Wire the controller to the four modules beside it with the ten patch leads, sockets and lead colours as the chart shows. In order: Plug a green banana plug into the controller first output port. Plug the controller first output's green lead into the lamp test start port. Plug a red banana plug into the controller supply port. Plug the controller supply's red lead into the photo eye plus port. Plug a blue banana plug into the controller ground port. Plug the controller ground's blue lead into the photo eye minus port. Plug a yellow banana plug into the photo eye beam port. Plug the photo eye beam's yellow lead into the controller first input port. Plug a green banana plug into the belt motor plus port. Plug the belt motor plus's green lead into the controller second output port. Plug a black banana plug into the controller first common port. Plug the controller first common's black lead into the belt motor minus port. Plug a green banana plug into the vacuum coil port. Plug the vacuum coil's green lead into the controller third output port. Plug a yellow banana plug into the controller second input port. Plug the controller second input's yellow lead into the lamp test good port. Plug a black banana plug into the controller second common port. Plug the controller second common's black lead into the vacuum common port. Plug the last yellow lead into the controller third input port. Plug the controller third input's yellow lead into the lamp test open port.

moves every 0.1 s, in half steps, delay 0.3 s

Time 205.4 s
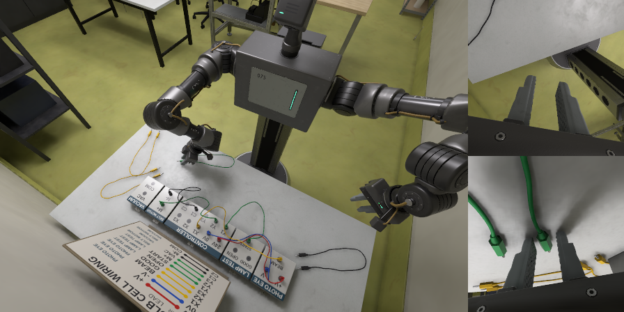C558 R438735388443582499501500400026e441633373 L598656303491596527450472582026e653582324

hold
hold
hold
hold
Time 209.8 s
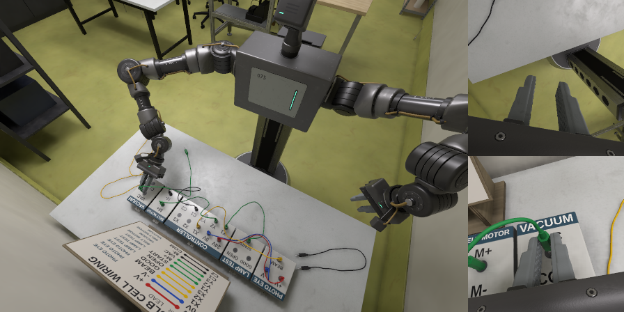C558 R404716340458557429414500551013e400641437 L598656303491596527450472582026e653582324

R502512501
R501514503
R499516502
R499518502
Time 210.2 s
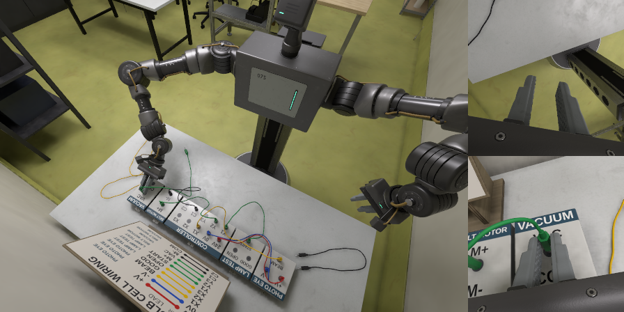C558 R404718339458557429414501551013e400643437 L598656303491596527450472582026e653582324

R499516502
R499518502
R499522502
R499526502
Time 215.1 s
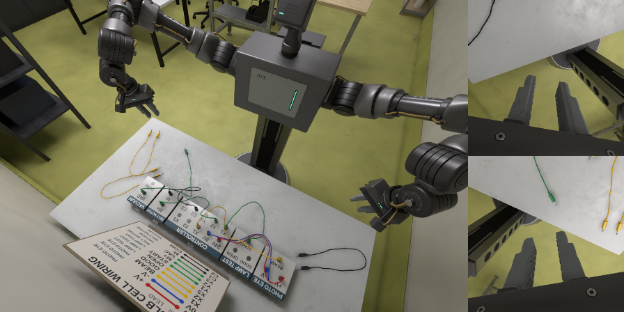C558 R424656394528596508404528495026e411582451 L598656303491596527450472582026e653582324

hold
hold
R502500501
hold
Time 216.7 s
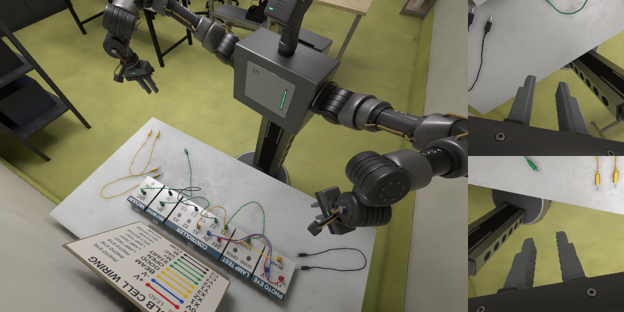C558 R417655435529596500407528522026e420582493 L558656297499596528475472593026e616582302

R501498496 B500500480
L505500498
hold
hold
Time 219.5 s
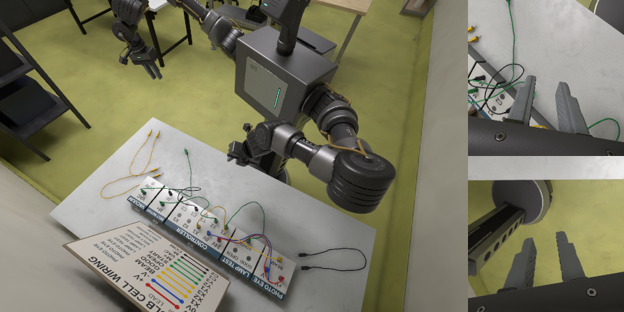C558 R417655450528596496410528533026e427582508 L500679358461589525588544482026e559591295

L479506518484528516500e436418609
L474510525479536518500e440472568
L472516532475544523500e437502546
L481514523481532517500e456506529
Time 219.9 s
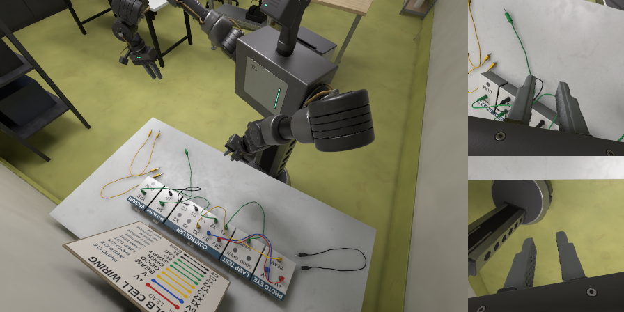C558 R418655451528596496410528533026e427582508 L497681364456587523575550457026e545568318

Le483504511
L499498502499502502500
L502498501
hold
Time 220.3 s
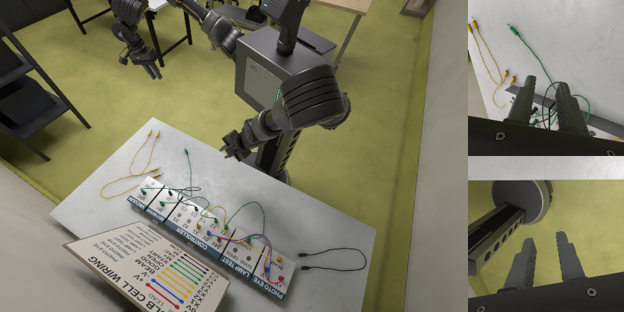C558 R417655450528596497410528533026e427582508 L493684368452585523559551437026e537569324

L492504504500502500500
L467512514497512501500e479528488
L442526526492528504500e464560468
L427540534488546509500e458594449
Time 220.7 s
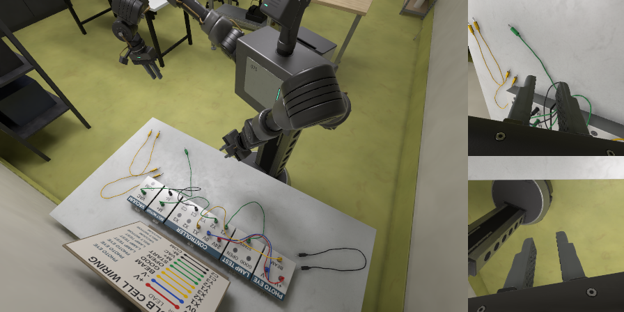C558 R418655450528596496410528533026e427582508 L492684369451584523558551436026e537569324

L422550536485560514500e460620439
L429554532484570520500e472636435
L437552529483576524500e479634446
L441546528484580528500
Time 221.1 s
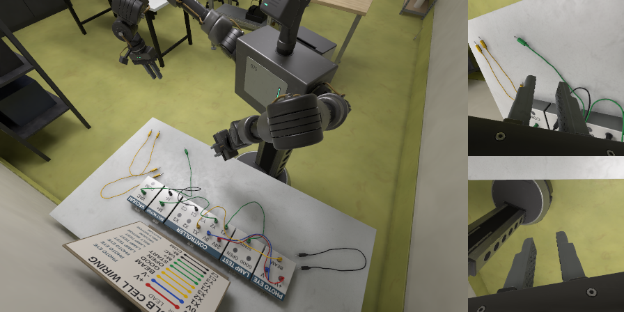C558 R417655450528596496410528533026e427582508 L479691375455584531533548419026e529586315

L444540527485580531500
L443538529486582533500
L444538527487580536500
L441540528490578541500e466564520
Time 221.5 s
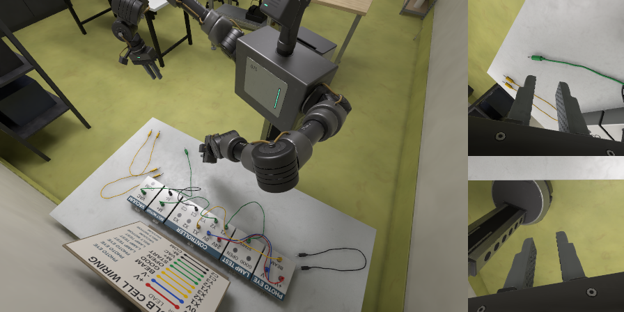C558 R418655450528596496410528533026e427582508 L466701381461580545476539411026e523608309

L444544527492574542500e464570525
L445554529494568540500e465582528
L451562531496558537500e461580537
L463566532497540527500e466568541
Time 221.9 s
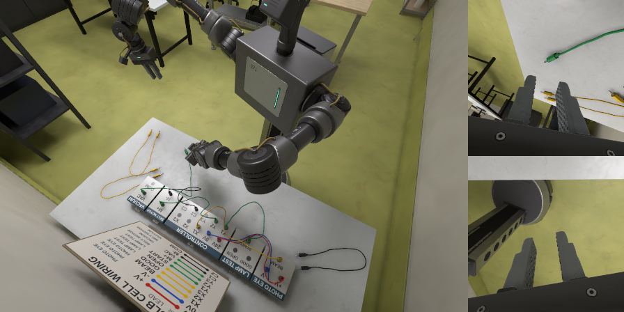C558 R417655450528596496410528533026e427582508 L454710387469575559425519437026e516621314

L476556526498522516500e475554534
L491532514499508508500
hold
hold
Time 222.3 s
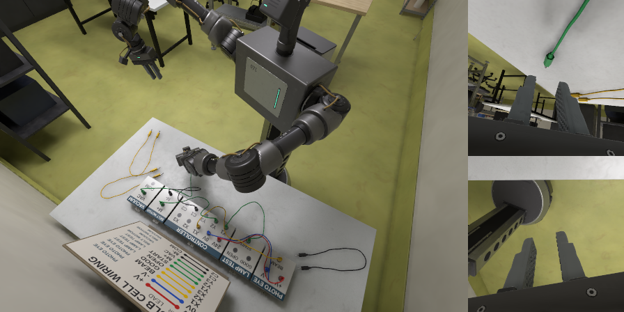C558 R417655450528596496410528533026e427582508 L446723393475571566407502463026e509635321

hold
L493508514
L487518530500498500500
L486528540500496500500
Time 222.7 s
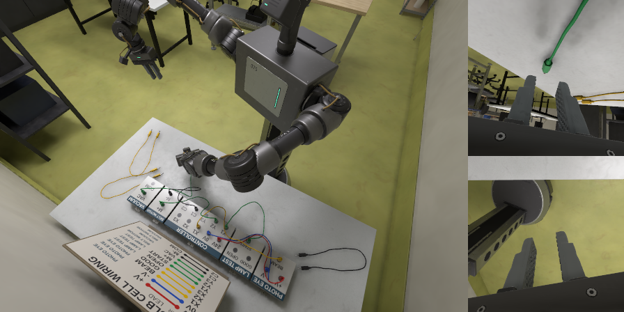C558 R418655450528596496410528533026e427582508 L446724393474570566407500464026e509636322

L484534539498494499500
L486536533
L489532524e495544520
L493526514e500536511
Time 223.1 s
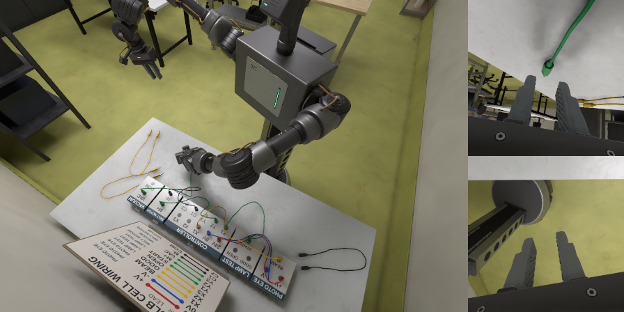C558 R417655450528596496410528533026e427582508 L443729400473571565408500462026e506641327

L497516508
L499508504
hold
hold
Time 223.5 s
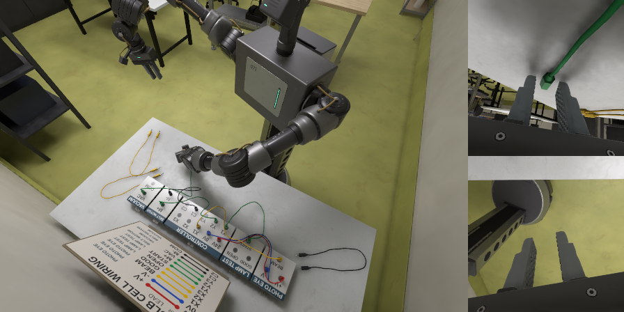C558 R417655450528596496410528533026e427582508 L441734404473571565408500461026e505648331

L500500500500500500474
hold
hold
hold
hold
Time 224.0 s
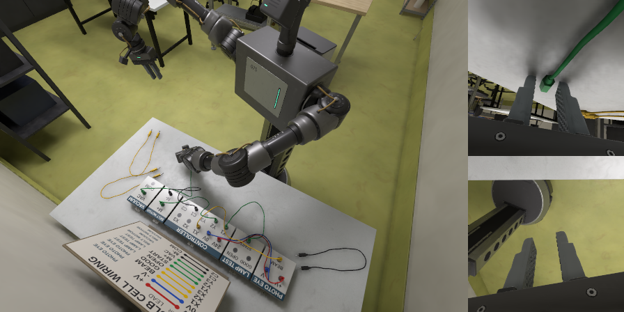C558 R418655450528596496410528533026e427582508 L441735404473571565408500461018e505648331

hold
L504468495502492494500
L507438487503480486500
L509422474507460475500
L514426467511440463500
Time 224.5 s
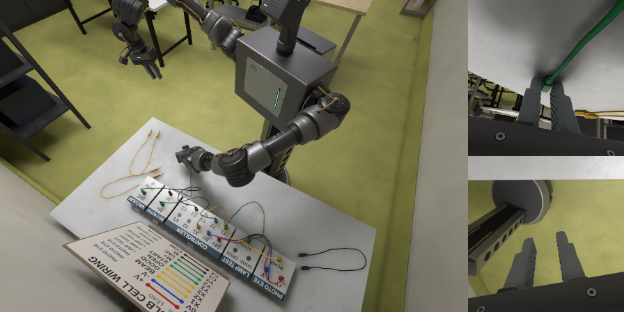C558 R418655450528596496410528533026e427582508 L441735404473571565408500461013e505647330

L515432457513426456500
L517440453516420455500
L520448450520418456500
L521454446523416459500e534472459
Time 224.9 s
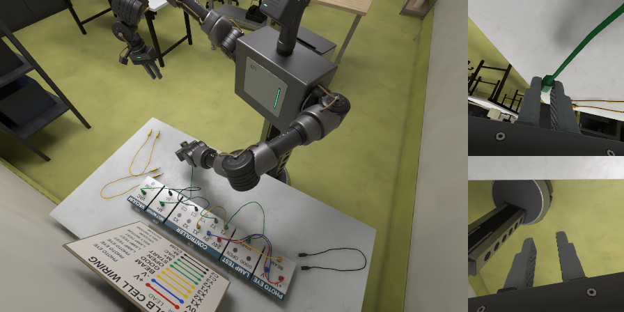C558 R418655450528596496410528533026e427582508 L443719399466574559428520434013e510637320

L523460442523416464500e535476461
L523466440525414466500
L524472438527414467500
L525474435530412470500
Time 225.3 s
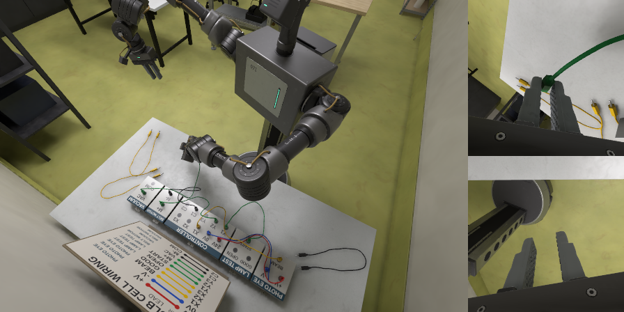C558 R417655450528596496410528533026e427582508 L447709388458578547486546412013e518632311

L526478431530412475500
Re500502500 L527482429533414478500e541490468
L527484429534412480500
L528486427535412485500
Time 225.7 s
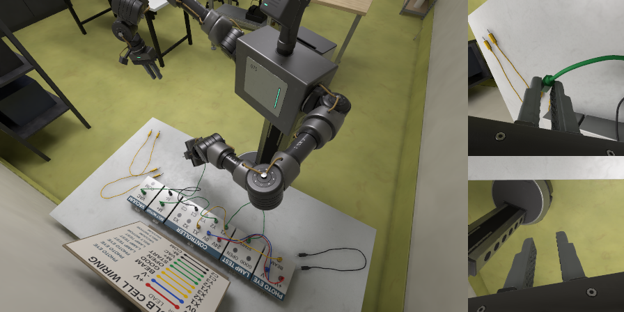C558 R417655450528596496410528533026e427582508 L452702374450580534547558433013e526631303

L528490427536412487500
L528494425537414490500
L528496425540414495500e548500472
L528498425541414498500
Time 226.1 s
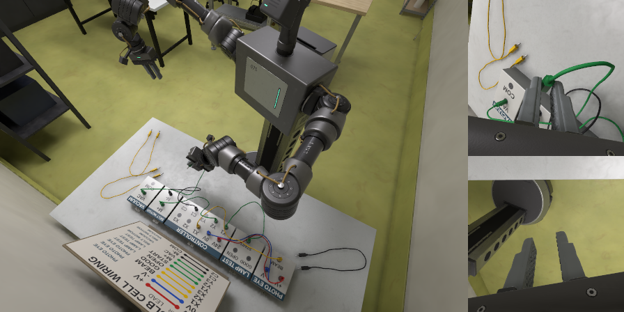C558 R418655450528596496410528533026e427582508 L458699360443580520580559490013e535630297

L528498427542414502500
L528502425543414505500
L528504427544416507500
L527506429545416512500e545510480
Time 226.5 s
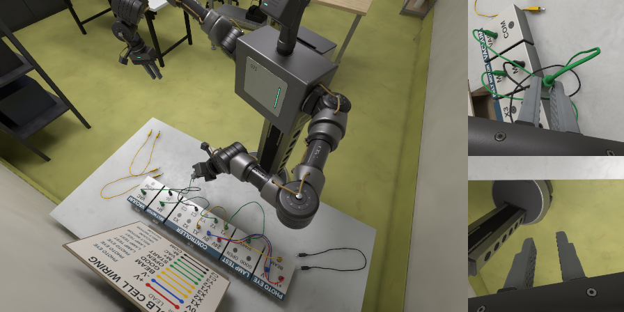C558 R418655450528596496410528533026e427582508 L464699344438578506568550553013e545631291

L526510433546416514500
L525514435546418519500
L525528437542428519500
L524544438535442516500
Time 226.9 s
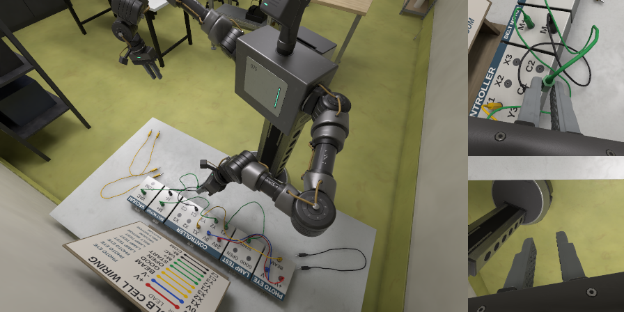C558 R418655450528596496410528533026e427582508 L469700329434575491520529594013e555634287

L519562454519466511500
L512568472
L507546487
hold
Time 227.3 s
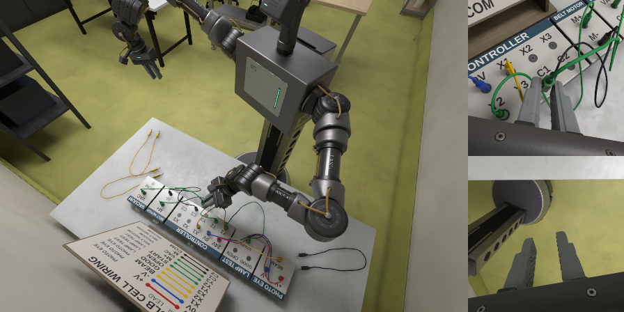C558 R418655450528596496410528533026e427582508 L474706316433571480472501596013e566645285

L499500502
hold
hold
hold
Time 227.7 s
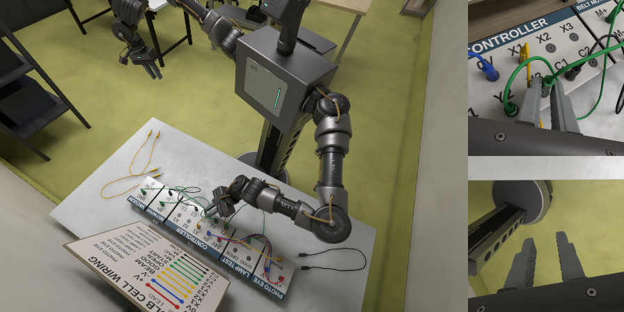C558 R418655450528596496410528533026e427582508 L475714314432570479470500595013e570650286

L500500500
L499504502
L497508501e496498501
L497512501
L500512500
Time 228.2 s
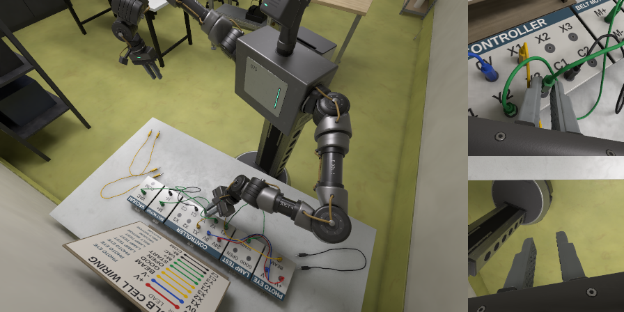C558 R418655450528596496410528533026e427582508 L475715314432570479470500595013e570650286

L502512501
L503512499
L500512500
L500512500
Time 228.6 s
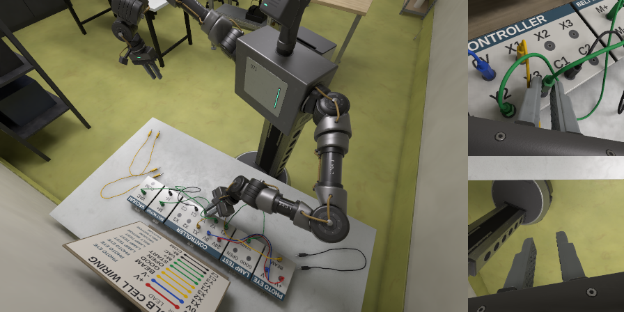C558 R418655450528596496410528533026e427582508 L475717314432570479470500595013e570651286

L500512500
L500514500
L500518500
L500516500
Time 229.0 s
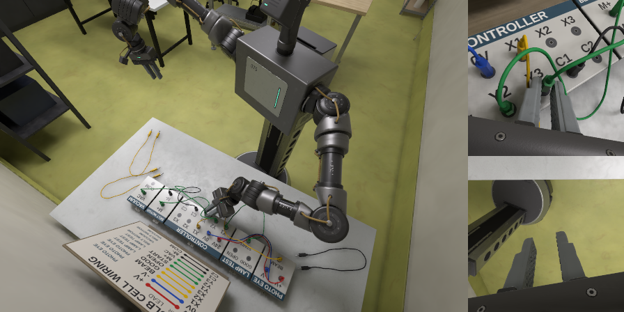C558 R418655450528596496410528533026e427582508 L475719314432570479470500595013e570653286

L500516500
L500520500
L500524500503500497500
L500528500
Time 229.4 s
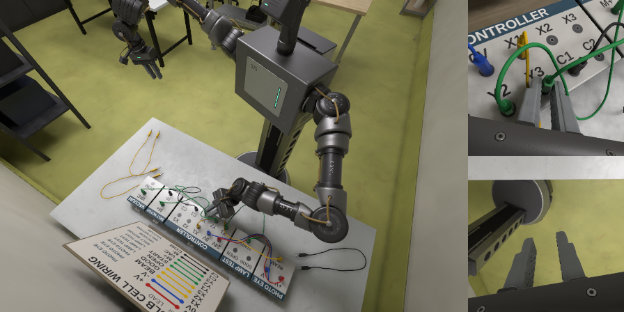C558 R418655451528596496410528533026e427582508 L475720314431569478470500595013e571655287

L500526500
L500502500501500498500
hold
hold
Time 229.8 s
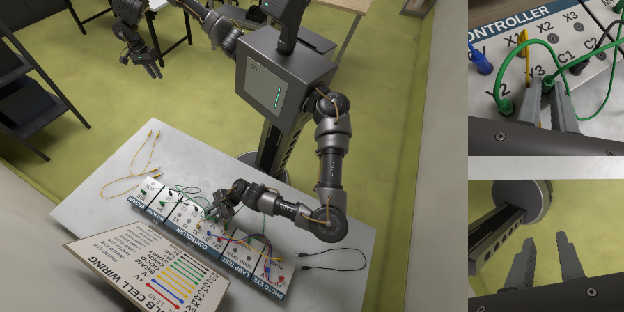C558 R418655451528596496410528533026e427582508 L475722314431569478469499595013e572656287

hold
hold
hold
L500500500501500498500
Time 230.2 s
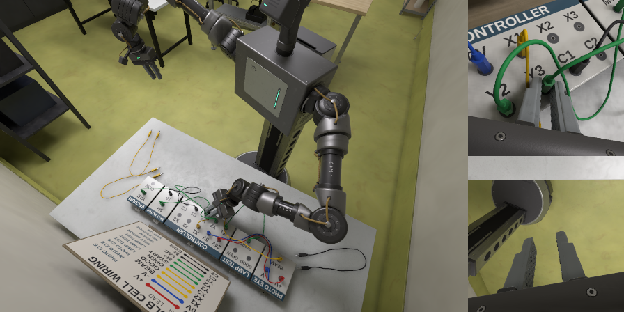C558 R418655450528596496410528533026e427582508 L475722314432570479470499595013e571656287

L499498502
hold
hold
L502496501500502500513
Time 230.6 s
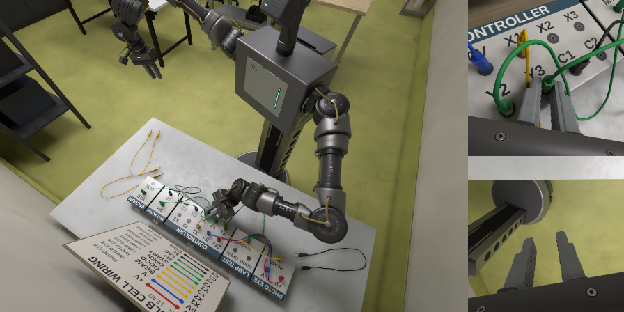C558 R417655450528596496410528533026e427582508 L475722314432570479470499595013e571655287

hold
hold
L502500501
L504496501
L518474504
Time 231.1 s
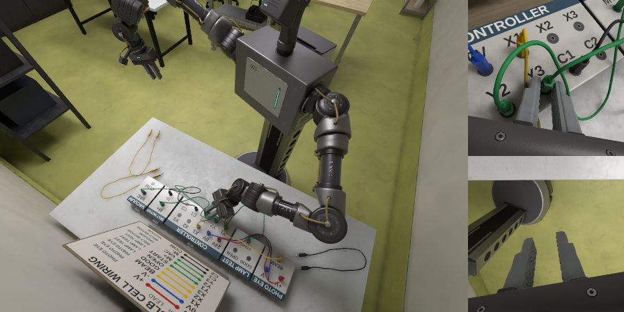C558 R417655450528596496410528533026e427582508 L475721314432570479470500595026e571655287

L535446510
L551420512501500496500e510430484
L557406512505502493500e505402485
L561402502510506482500
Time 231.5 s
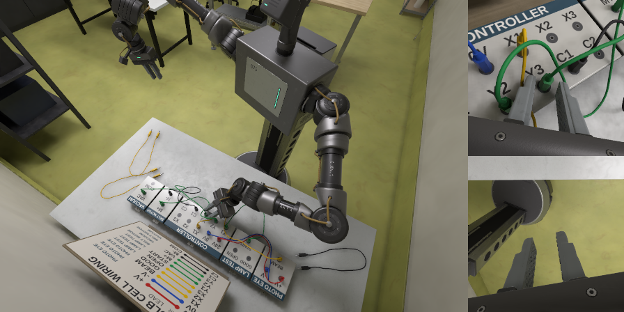C558 R417655450528596497410528533026e427582508 L477718315432570479470499595026e573651285

L566408494517510470500
L570420482520512461500
L574430477522514457500
L577434474524514456500
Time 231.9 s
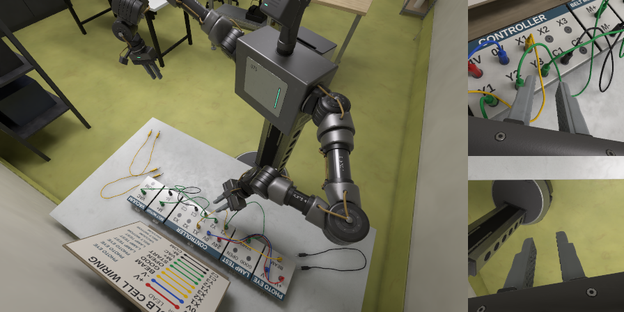C558 R418655450528596496410528533026e427582508 L489699317437576485473497596026e576630283

L580436473524514456500e537428509
L582436472526514456500e533418514
L585434470525514460500e526410522
L592428469522514461500e529404527
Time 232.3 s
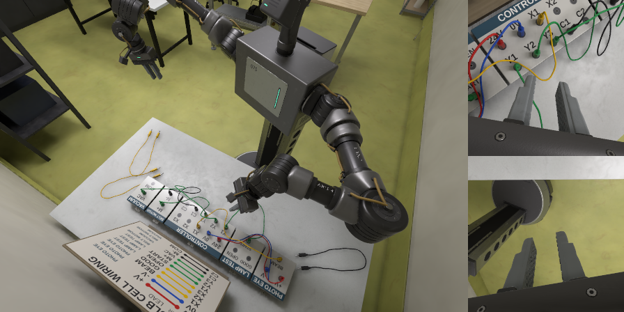C558 R418655450528596496410528533026e427582508 L504685312461592503480489597026e586615283

L597426466520512467500e526402535
L595426466516510474500e531408538
L590430466512508479500e532416541
L580440471507504486500e532430541
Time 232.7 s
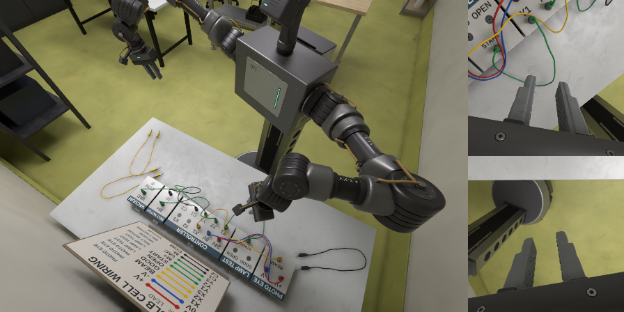C558 R418655450528596496410528533026e427582508 L522671305488597520486478596026e593596288

L564452476505502493500e531450532
L537472485
L515490495
hold
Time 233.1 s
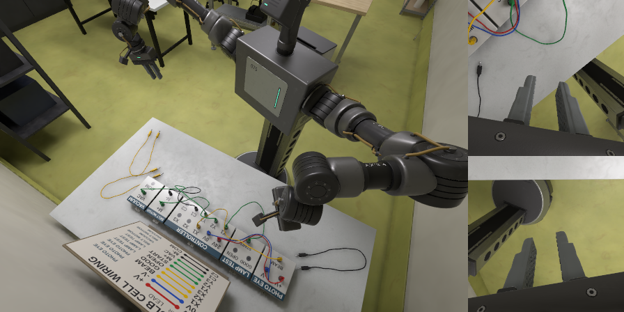C558 R418655450528596496410528533026e427582508 L539658299501596528486472595026e600583296

hold
hold
R502496501 L500494500
R502482501e500482500 L500482500e497480501
